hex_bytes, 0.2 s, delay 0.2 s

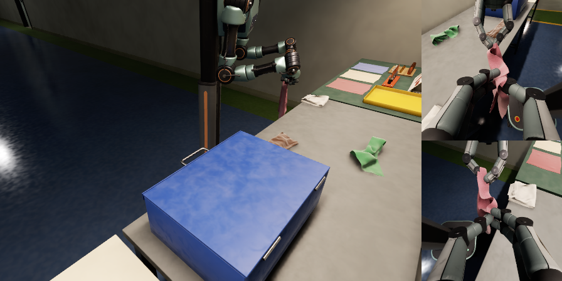R 438 455 1330, 26 64 72, 96 -10 -25, 0, tips 0 -6 146, 12 6 148, -12 5 148. L 463 454 1430, -16 55 -82, -96 10 26, 0, tips 0 15 142, 12 6 144, -12 5 143. Base. Camera 1458, 0 54 84, 100 0 0

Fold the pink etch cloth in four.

803801804800800800FF78008008008008008008008008007FC7FF7FC800800800FFF800800800800800800800800800899A566A1
